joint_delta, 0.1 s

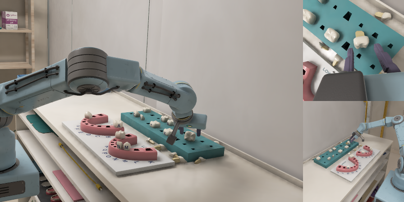R joints 64 63 67 89 -38 45 -67, 649 -185 75, 45 48 -75, 73 -68 0, 46. Torso joints 494. Base. Camera -87 -1200 471, 50 84 -23, 87 -50 6

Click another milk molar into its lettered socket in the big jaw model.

R482505488490495503501500 B500500500
